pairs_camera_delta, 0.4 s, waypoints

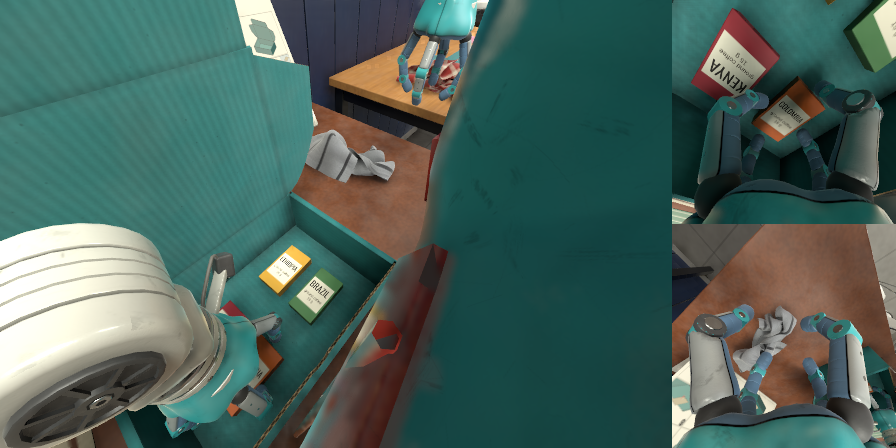R 158 -241 398, -1 61 79, -52 67 -53, 78, tips 0 -49 123, 33 0 123, 0 43 123, -30 0 123. L -113 177 269, 0 62 78, 64 -60 48, 80, tips 0 50 123, 31 0 123, 0 -44 123, -31 0 123. Base. Head -58 52. Camera 349, 0 -61 -79

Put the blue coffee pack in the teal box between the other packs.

R: position x=+0 y=+0 z=+0 grip=-1 thumb thumb_x=+0 thumb_y=-1 thumb_z=+1 index index_x=+0 index_y=+0 index_z=+0 middle middle_x=+0 middle_y=+0 middle_z=+0 ring ring_x=+0 ring_y=+0 ring_z=-1 | L: position x=-2 y=-44 z=-53 rotation rx=-0.3 ry=-0.4 rz=-0.1 grip=+1 thumb thumb_x=+0 thumb_y=+0 thumb_z=+0 index index_x=+1 index_y=+0 index_z=+0 middle middle_x=+0 middle_y=-1 middle_z=+0 ring ring_x=+0 ring_y=+0 ring_z=+0 | base forward=+0 left=+0 turn_left=+0.0 | head pan=+0.2 tilt=+0.0
